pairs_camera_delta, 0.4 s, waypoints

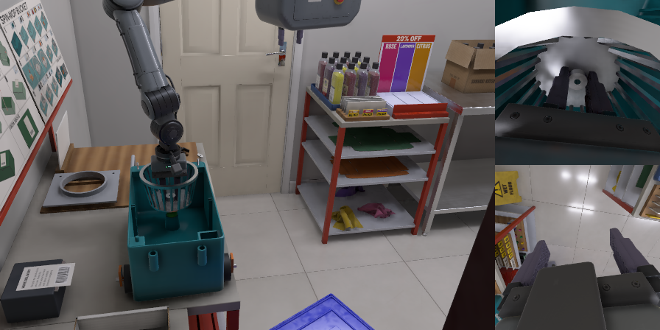R 200 -579 2025, -4 88 48, 86 -22 47, 94. L -221 87 1238, -4 88 48, -98 7 -20, 28. Base. Camera 795, 4 -88 -48

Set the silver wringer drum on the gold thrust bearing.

R: position x=+0 y=+0 z=+0 | L: position x=+0 y=+2 z=+1 rotation rx=-0.1 ry=-0.1 rz=+0.1 grip=-13 | base forward=+0 left=+0 turn_left=+0.0
